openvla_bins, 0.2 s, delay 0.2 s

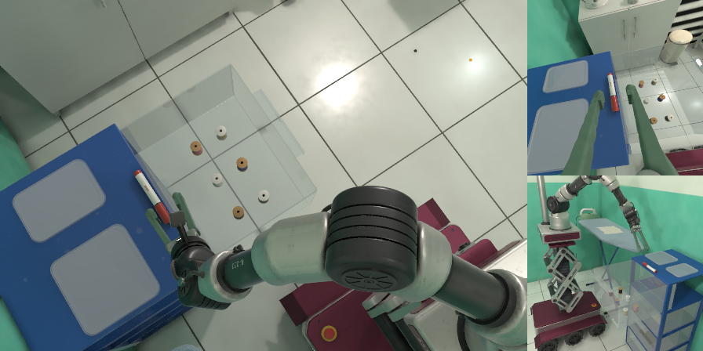R -192 65 1133, -39 -42 82, 84 -53 12, 44. Camera 1453, 1 -22 -98

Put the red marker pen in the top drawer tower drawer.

125 129 132 128 128 128 116
